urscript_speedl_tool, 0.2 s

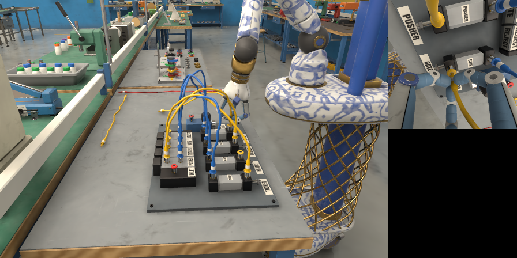R 130 419 910, -12 99 9, -76 -15 63, 9, tips 0 -11 129, 11 4 132, -12 5 131. Base. Camera 1309, 0 45 89, 100 1 0

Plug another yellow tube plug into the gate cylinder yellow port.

speedl(in_tool([0.002, -0.006, -0.001, 0.55, -0.02, -0.13]), a=5)
rq_move(255)
set_thumb([0.000, 0.000, 0.000])
set_index([0.000, 0.000, 0.000])
set_middle([0.000, 0.000, 0.000])
set_base([0.000, 0.000, 0.00])
